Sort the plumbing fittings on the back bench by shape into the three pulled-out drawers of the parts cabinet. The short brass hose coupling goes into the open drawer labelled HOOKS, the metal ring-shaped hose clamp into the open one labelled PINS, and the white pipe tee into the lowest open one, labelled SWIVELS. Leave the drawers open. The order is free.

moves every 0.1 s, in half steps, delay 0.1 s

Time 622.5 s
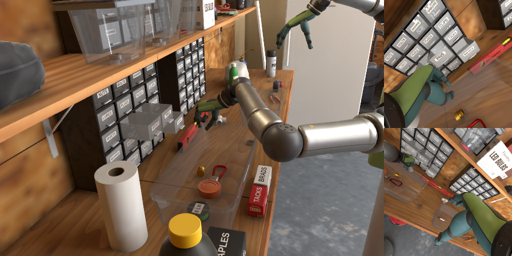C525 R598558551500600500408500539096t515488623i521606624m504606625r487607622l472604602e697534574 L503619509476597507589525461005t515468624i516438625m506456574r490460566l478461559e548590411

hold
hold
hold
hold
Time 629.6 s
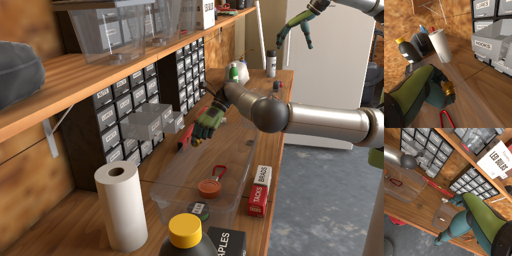C525 R598558551500600500408500539096t515488623i521606624m504606625r487607622l472604602e697534574 L495621493464593504554517582018t515476624i515431625m506456564r490459557l479460552e546578430

L468436505494536502500e509480471
L464444507494536502500
L460448506494536502500r500498499l500499499
L458450507494536502500
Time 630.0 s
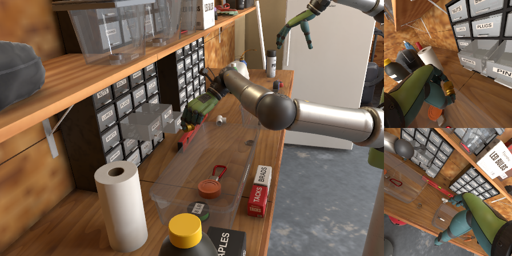C525 R598558551500600500408500539096t515488623i521606624m504606625r487607622l472604602e697534574 L487608495465593510574521564018t515476624i515431625m506455563r490458556l478459551e548575424

L458450507492536503500
L450454510494536502500
L441460513494536502500e503492497
L427468521494536502500e500492513
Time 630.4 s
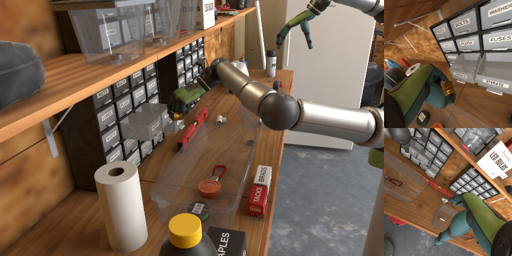C525 R598558551500600500408500539096t515488623i521606624m504606625r487607622l472604602e697534574 L476598497468594514588524541018t515476624i515431625m506455563r490457556l478458550e549573422

L414476527494536502500e496496529
L405490531494532502500e492504548
L405498533497528503500e491508563
L426504529499520503500
